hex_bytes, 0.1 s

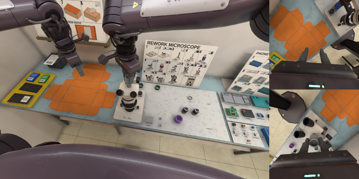R -27 385 330, 0 100 0, -58 0 81, 35. L -274 407 398, 1 100 0, 58 0 -82, 40. Base. Camera 671, 0 82 57, 100 0 0

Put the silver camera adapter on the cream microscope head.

7FD7F982B7EF803800C80800800800800800800A35800800800
